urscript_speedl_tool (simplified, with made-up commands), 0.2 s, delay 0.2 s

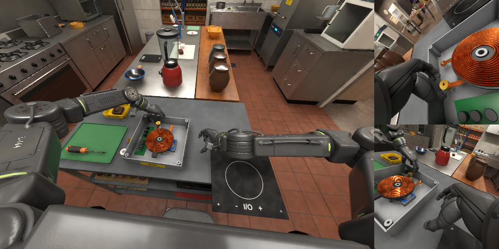R 60 470 269, -43 90 -2, -6 -1 100, 40, tips 12 3 105, 13 75 105, 5 36 62, -8 34 56, -17 33 50. L -171 541 459, -2 100 0, -98 -2 -18, 36, tips 13 -15 104, 20 -64 106, 5 -64 105, -8 -33 55, -18 -33 50. Base. Head 6 52. Camera 623, 0 78 62, 100 0 0

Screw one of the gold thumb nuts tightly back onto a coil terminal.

right: speedl(in_tool([0.000, 0.000, 0.000, 0.00, 0.00, 0.00]), a=5)
right: rq_move(129)
right: set_thumb([0.000, 0.000, 0.000])
right: set_index([0.000, 0.000, 0.000])
right: set_middle([0.000, 0.000, 0.000])
right: set_ring([0.000, 0.000, 0.000])
right: set_little([0.000, 0.000, 0.000])
left: speedl(in_tool([0.004, 0.001, 0.002, -0.03, 0.01, -1.14]), a=5)
left: rq_move(140)
left: set_thumb([0.000, 0.000, 0.000])
left: set_index([0.000, 0.000, 0.000])
left: set_middle([0.000, 0.000, 0.000])
left: set_ring([0.000, 0.000, 0.000])
left: set_little([0.000, 0.000, 0.000])
set_base([0.000, 0.000, 0.00])
set_head([0.00, 0.00])
